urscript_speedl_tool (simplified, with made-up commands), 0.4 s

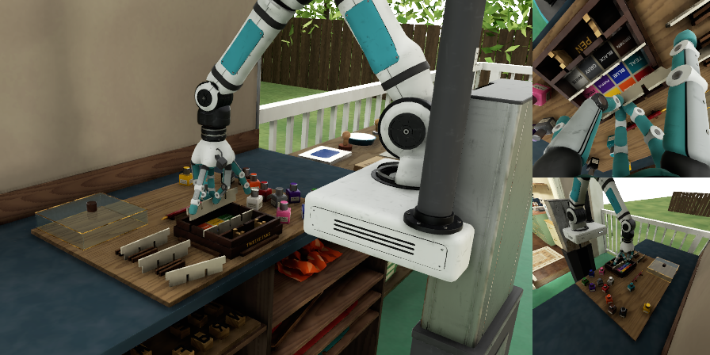R -114 457 1193, 0 100 0, -79 0 61, 3, tips 0 -8 146, 102 -33 138, 6 7 148, -7 8 147, -95 -31 143. Base. Camera 560, 1 32 95, 100 -4 0

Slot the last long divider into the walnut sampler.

speedl(in_tool([-0.019, -0.008, 0.024, 0.00, 0.00, 0.00]), a=5)
rq_move(255)
set_thumb([0.000, 0.000, 0.000])
set_index([0.000, 0.000, 0.000])
set_middle([0.000, 0.000, 0.000])
set_ring([0.000, 0.000, 0.000])
set_little([0.000, 0.000, 0.000])
set_base([0.000, 0.000, 0.000])
